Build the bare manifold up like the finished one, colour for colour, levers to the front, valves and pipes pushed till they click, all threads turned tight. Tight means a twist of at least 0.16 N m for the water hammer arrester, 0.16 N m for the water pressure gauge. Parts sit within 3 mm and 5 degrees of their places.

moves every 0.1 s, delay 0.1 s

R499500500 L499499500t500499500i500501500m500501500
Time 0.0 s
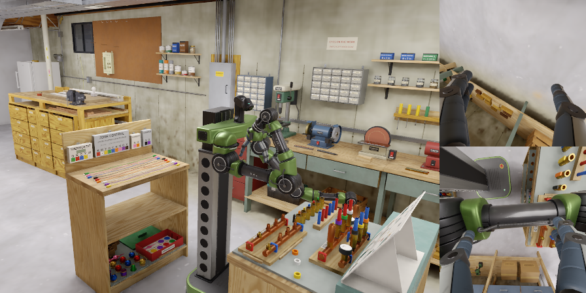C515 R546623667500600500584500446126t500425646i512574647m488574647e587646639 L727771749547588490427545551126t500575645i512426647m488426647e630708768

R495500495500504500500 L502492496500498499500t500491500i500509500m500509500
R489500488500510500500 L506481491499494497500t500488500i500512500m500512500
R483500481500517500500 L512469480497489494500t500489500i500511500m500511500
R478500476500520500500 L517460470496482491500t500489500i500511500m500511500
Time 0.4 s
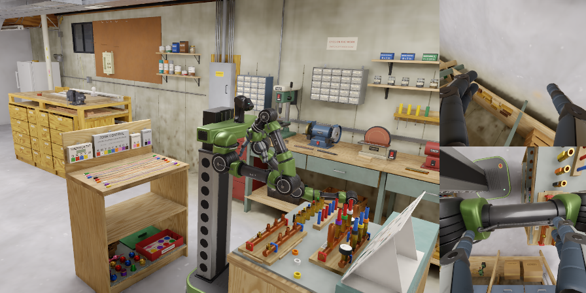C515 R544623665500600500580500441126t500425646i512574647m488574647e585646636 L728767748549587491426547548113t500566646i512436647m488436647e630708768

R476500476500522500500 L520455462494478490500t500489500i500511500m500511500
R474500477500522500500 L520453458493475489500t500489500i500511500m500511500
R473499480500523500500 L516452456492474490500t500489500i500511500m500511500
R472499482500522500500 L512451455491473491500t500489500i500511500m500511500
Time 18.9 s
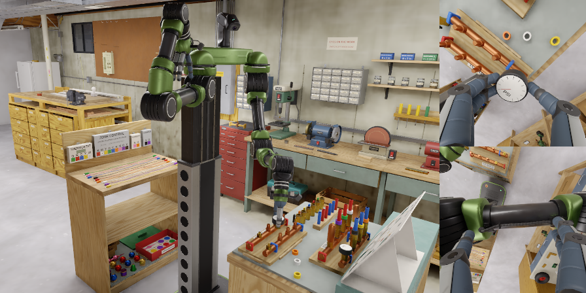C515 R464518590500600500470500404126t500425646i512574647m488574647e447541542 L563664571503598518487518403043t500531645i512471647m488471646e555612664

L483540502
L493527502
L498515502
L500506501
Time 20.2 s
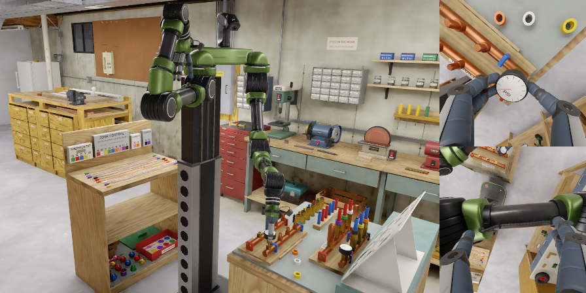C515 R464518590500600500470501404126t500425646i512574647m488574647e447541542 L557680572502599517489517402043t500531645i512471647m488471646e552613666

L499504502499500500500
L499507502
L500509502
L500507502
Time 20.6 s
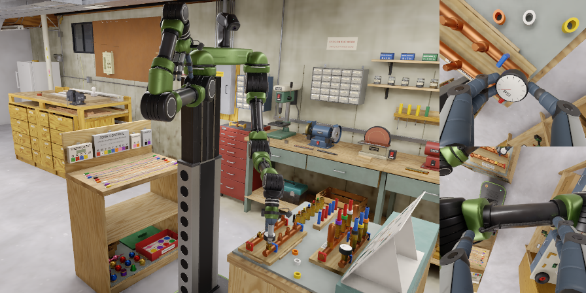C515 R464518590501600500470500404126t500425646i512574647m488574647e447541542 L557682572502599516489516402043t500531645i512471647m488471646e552614666

L500503501
L500501502
hold
hold
L500501502500513500500
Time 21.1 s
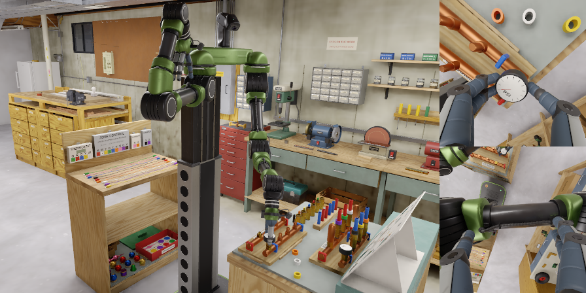C515 R464518591501600500470500404126t500425646i512574647m488574647e447541542 L557683572502599516489516402043t500531645i512471646m488471646e552613666

L499501502500528500500
L499501503500547500500m500513497
L499501503500560500500
L499501503500568500500
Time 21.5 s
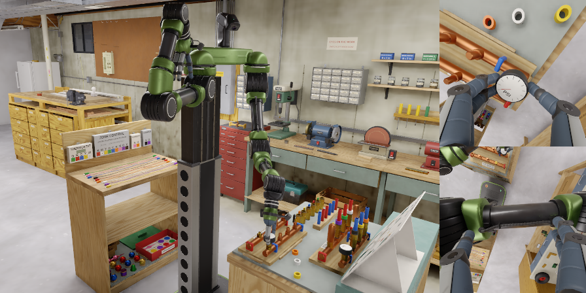C515 R464518590501600500470500404126t500425646i512574647m488574647e447541542 L557683572507599515463516408043t500531645i512471646m488471646e552613665

L499501503500571500500
L500501504500572501500
L500501504501572501500
L501501503501571501500
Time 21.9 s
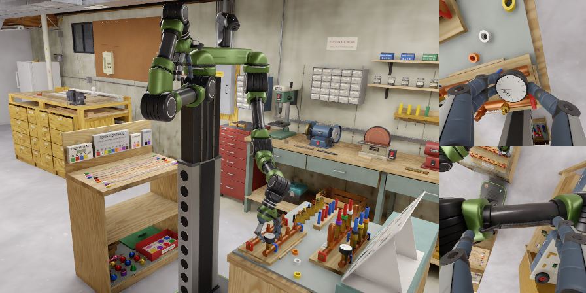C515 R464518591501600500470500404126t500425646i512574647m488574647e447541542 L557683572516599505408517465043t500531645i512471646m488471646e555609660

L501501503501571500500
L501501503500571500500
L501501503500571500500
L502501503501571500500
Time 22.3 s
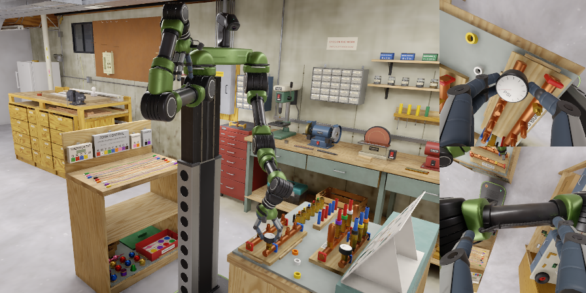C515 R464518591501600500470500404126t500425646i512574647m488574647e448541542 L557684572514599491413517546043t500532645i512471646m488471646e555602652

L502501502501571500500
L502501502501572499500
L502501502500572499500m500511498
L502501502500571499500
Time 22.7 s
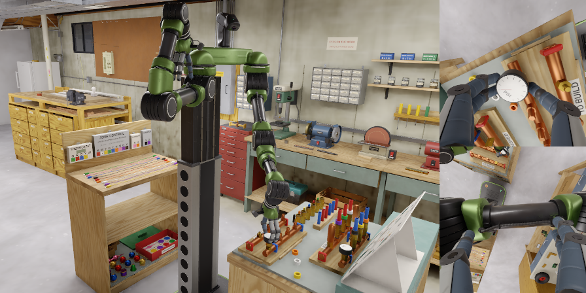C515 R464518591501600500470500404126t500425646i512574647m488574647e448541542 L557684572503599484477516596043t500532645i512472646m488471646e554596646

L502501501500571499500
L502501501500571499500
L501501500500571499500
L501501500500571499500
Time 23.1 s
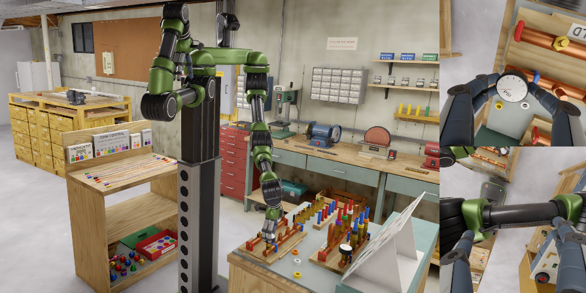C515 R464518591501600500470500404126t500425646i512574647m488574647e448541542 L557684572490599487557516581043t500532645i512472646m488471646e550598647

L501501500500572499500
L500501500499572500500
L500501500499571500500
L499501500499571500500
